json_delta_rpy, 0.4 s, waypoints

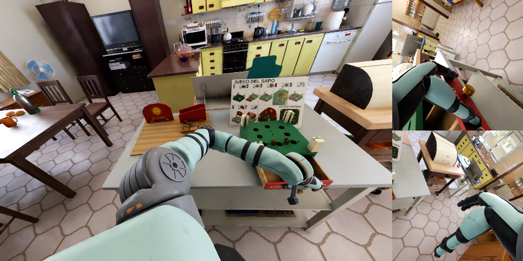R 444 -121 534, 0 0 -100, 100 0 0, 81, tips 13 -10 103, 18 89 104, 3 90 105. L 504 150 53, 14 23 -96, -85 53 0, 81, tips 14 11 103, 17 -85 105, 4 -90 105. Base. Head 64 36. Camera 100 79 575, 27 73 -63, 89 -44 -12

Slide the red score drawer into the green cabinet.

{"right": {"position": {"x": 0.1, "y": 0.0, "z": -0.1}, "rotation": {"roll": -0.1, "pitch": 0.0, "yaw": 0.0}}, "left": {"position": {"x": 32.0, "y": 63.8, "z": -0.6}, "rotation": {"roll": 0.0, "pitch": -0.1, "yaw": 0.0}, "thumb": {"thumb_x": -0.4, "thumb_y": -0.8, "thumb_z": 0.1}, "index": {"index_x": 0.1, "index_y": -3.1, "index_z": -0.9}, "middle": {"middle_x": -0.3, "middle_y": 0.6, "middle_z": 0.5}}, "base": {"forward": 0.0, "left": -0.1, "turn_left": 0.0}, "head": {"pan": -0.1, "tilt": 0.0}}
